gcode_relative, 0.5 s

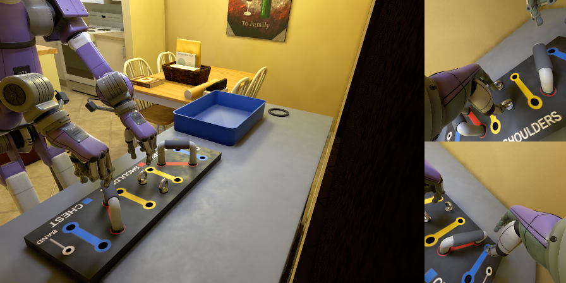R 577 -182 176, 0 0 -100, 97 26 0, 25, tips 15 19 125, 15 74 126, 6 44 75, -10 40 66. L 535 12 121, 0 0 -100, -100 3 0, 25, tips 16 -19 124, 15 -74 125, 6 -43 74, -10 -40 66. Base. Camera 1025 -504 545, -40 79 -46, 88 47 6

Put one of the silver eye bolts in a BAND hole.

T1 G91 G1 X0.0 Y0.0 Z0.0 A0.0 B0.0 C0.0 S24.6
T2 G91 G1 X0.7 Y0.4 Z-21.1 A0.0 B0.0 C1.0 S16.6
T2 M100 (thumb) 0.0 -6.2 0.0
T2 M100 (index) 0.1 7.0 0.0
